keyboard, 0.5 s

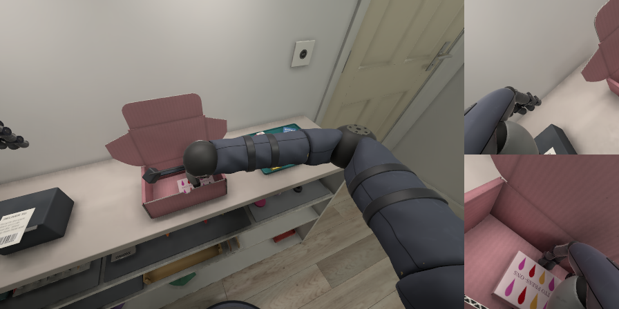R -111 435 339, 1 100 0, -37 0 93, 78, tips 15 0 124, 24 92 125, 7 94 125, -10 40 61, -21 39 55. L -392 209 202, 0 100 0, 25 0 -97, 96, tips 15 12 123, 21 -106 124, 4 -106 125, -13 -107 122, -28 -104 102. Base. Head -5 43. Camera 1273, 0 68 73, 100 0 0

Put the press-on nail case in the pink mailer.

R> d1 r35 s1 middle -1 -1 0 ring 0 0 4 little 0 0 3
